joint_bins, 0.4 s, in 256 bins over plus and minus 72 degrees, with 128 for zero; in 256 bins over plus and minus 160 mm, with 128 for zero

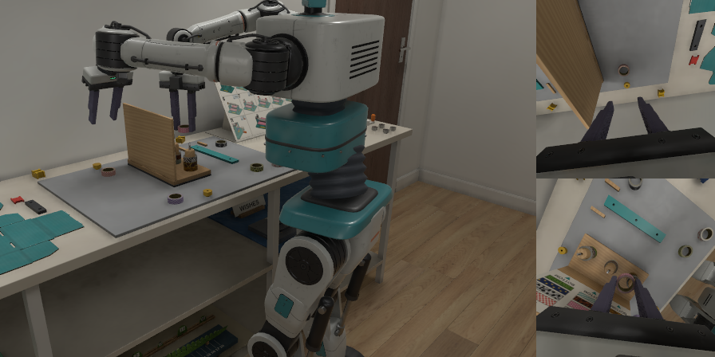R joints 103 9 -108 76 -73 78 141, 499 -18 955, -1 0 -100, -98 -21 1, 41. L joints 95 24 -96 67 82 -67 34, 681 135 991, 41 -9 -91, 21 98 0, 56. Torso joints 387. Base. Camera -456 1039 1359, 49 -79 -38, -85 -53 2

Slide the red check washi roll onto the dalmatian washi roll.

122 119 127 101 130 130 127 72 114 127 121 124 121 144 129 111 126 128 128 128
